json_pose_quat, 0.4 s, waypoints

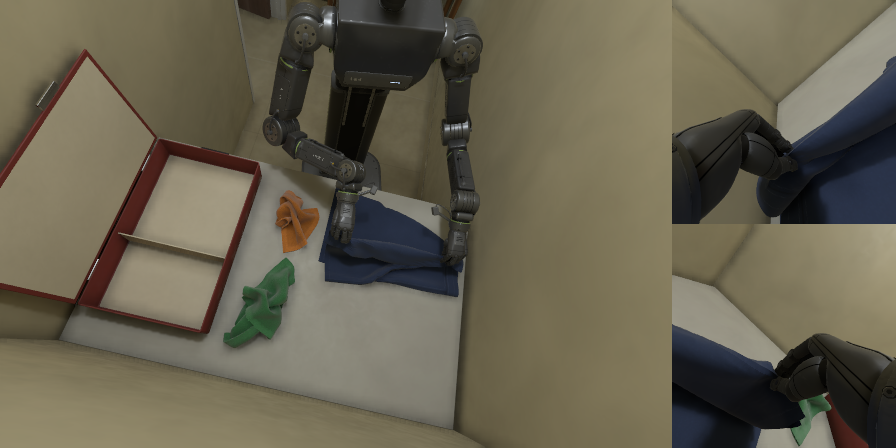R 540 -70 134, 42 -5 -91, 90 -10 42, 0, tips 15 33 104, 19 46 105, 7 43 106, -10 39 102, -23 40 92. L 582 261 78, 31 -3 -95, -95 7 -31, 1, tips 12 -29 105, 18 -42 105, 2 -42 107, -10 -38 102, -23 -40 92. Base. Camera 857 -193 1097, -35 9 -93, 0 99 10
{"right": {"position": [0.540, -0.070, 0.134], "rotation": [0.160, 0.727, 0.652, 0.143], "gripper": 0.000, "thumb": [0.015, 0.033, 0.104], "index": [0.019, 0.046, 0.105], "middle": [0.007, 0.043, 0.106], "ring": [-0.010, 0.039, 0.102], "little": [-0.023, 0.040, 0.092]}, "left": {"position": [0.582, 0.261, 0.078], "rotation": [0.104, -0.671, 0.725, -0.116], "gripper": 0.001, "thumb": [0.012, -0.029, 0.105], "index": [0.018, -0.042, 0.105], "middle": [0.002, -0.042, 0.107], "ring": [-0.010, -0.038, 0.102], "little": [-0.023, -0.040, 0.092]}, "base": [0.000, 0.000, 0.000]}

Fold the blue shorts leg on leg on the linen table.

{"right": {"position": [0.522, -0.066, 0.127], "thumb": [0.018, 0.067, 0.084], "index": [0.016, 0.028, 0.096], "middle": [0.004, 0.032, 0.100]}, "left": {"position": [0.581, 0.261, 0.075], "rotation": [0.103, -0.671, 0.725, -0.113], "gripper": 0.000, "thumb": [0.018, -0.067, 0.083], "index": [0.015, -0.020, 0.093], "middle": [0.005, -0.030, 0.100], "ring": [-0.010, -0.039, 0.102], "little": [-0.023, -0.041, 0.092]}}
